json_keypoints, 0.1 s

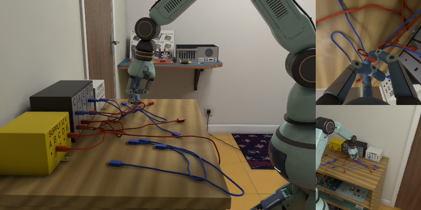R 501 -93 892, 17 -3 -99, 95 -25 17, 18, tips 0 28 101, 12 2 143, -11 2 143. Base. Camera 405 944 1160, 2 -96 -26, -100 -2 -1
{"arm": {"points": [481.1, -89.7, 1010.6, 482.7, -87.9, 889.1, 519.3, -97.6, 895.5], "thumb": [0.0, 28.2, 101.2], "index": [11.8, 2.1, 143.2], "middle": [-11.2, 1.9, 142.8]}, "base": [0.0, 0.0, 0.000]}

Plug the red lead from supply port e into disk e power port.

{"arm": {"points": [486.6, -85.2, 1013.0, 496.0, -83.6, 892.8, 518.9, -82.7, 896.9], "thumb": [0.0, 28.1, 101.3], "index": [-7.9, 0.3, 132.4], "middle": [8.4, 0.9, 132.0]}, "base": [0.2, 0.0, 0.000]}
